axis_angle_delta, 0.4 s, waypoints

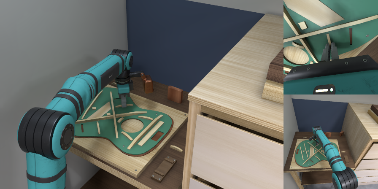R 790 -42 14, 1 0 -100, 92 38 1, 6. Camera -284 -397 822, 80 20 -56, 23 -97 -2

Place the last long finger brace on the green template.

position: 0.0 0.0 -0.1; gripper: 2.1
